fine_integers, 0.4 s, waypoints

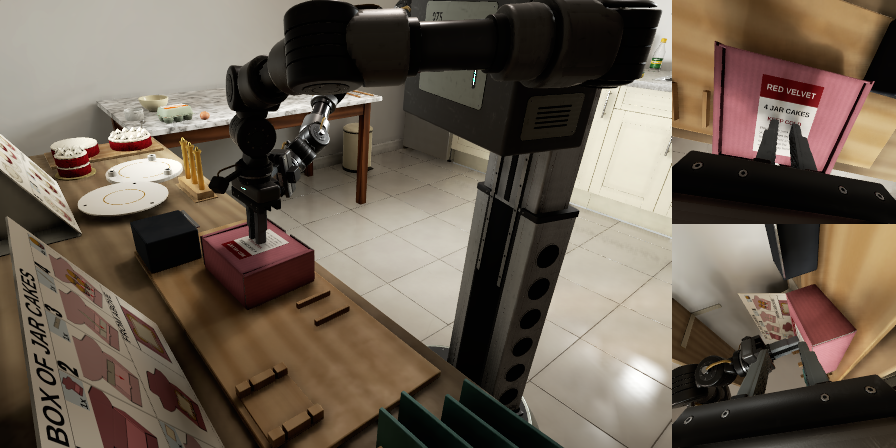R 466 -191 133, 62 78 -12, -13 -5 -99, 40. L 510 -45 103, 3 1 -100, 32 -95 0, 17. Base. Camera 626 727 528, -31 -83 -46, -94 34 1
46575,-19083,13286,-15955,6223,-4440,4005,51016,-4542,10347,-30948,-5157,-448,1674,0,0,0

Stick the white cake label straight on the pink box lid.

46511,-19062,13322,-15945,6190,-4444,4005,48093,-5565,9874,-31001,-4911,-430,1674,-1,-1,8
